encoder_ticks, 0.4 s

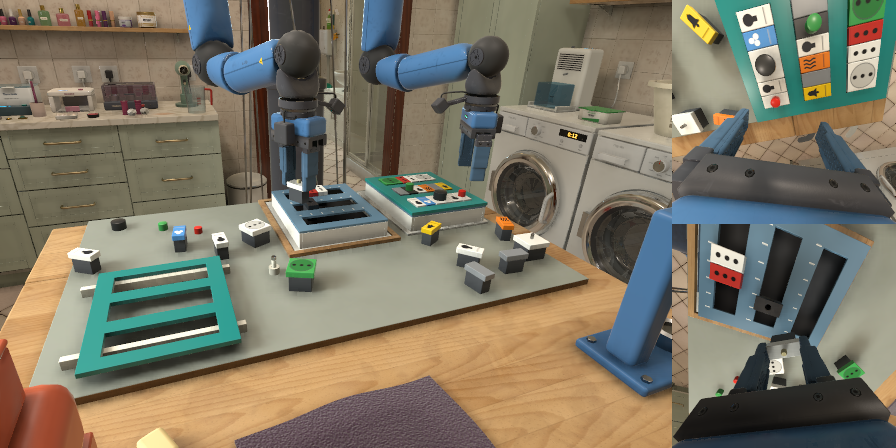R joints -32 2 101 0 -103 79, 394 -25 125, 0 -1 -100, 74 67 -1, 43. L joints 28 -11 114 0 -103 52, 330 350 123, 0 0 -100, -98 17 0, 94. Torso joints 830. Base. Camera 1164 -70 386, -90 14 -41, 14 99 2
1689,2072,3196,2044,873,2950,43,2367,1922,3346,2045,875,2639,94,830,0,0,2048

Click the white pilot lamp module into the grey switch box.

1555,2188,3042,2047,915,3361,31,2368,1922,3346,2046,875,2638,94,830,0,0,2048
